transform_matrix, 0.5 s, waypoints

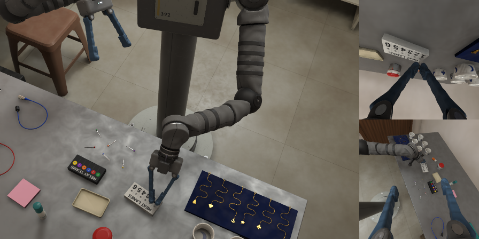R 391 -176 392, 54 42 -73, 81 -50 31, 124. L 709 29 57, 66 -11 -75, 16 99 -1, 4. Camera 1210 86 1320, -55 -2 -84, -15 99 8
right matrix: 0.233 0.812 0.535 0.391 0.759 -0.496 0.423 -0.176 0.609 0.308 -0.731 0.392; gripper: 0.124
left matrix: -0.736 0.163 0.657 0.709 0.117 0.987 -0.114 0.029 -0.667 -0.008 -0.745 0.057; gripper: 0.004

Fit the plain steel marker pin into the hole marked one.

left matrix: -0.736 0.163 0.657 0.709 0.117 0.987 -0.114 0.029 -0.666 -0.007 -0.746 0.053; gripper: 0.000
